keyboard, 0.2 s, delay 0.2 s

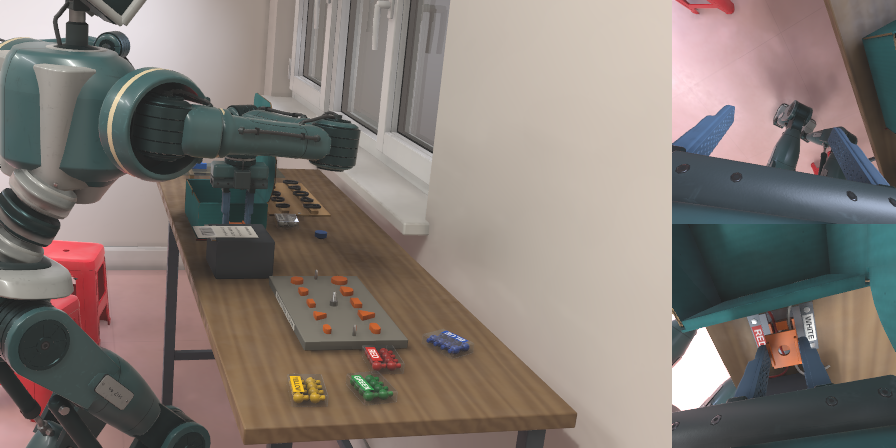R -160 525 1871, 0 100 -1, 97 0 26, 33. L -463 419 2049, -1 100 0, 90 1 -44, 110. Base. Camera 584, 2 27 96, 100 -9 0

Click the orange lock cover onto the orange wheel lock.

R> x33
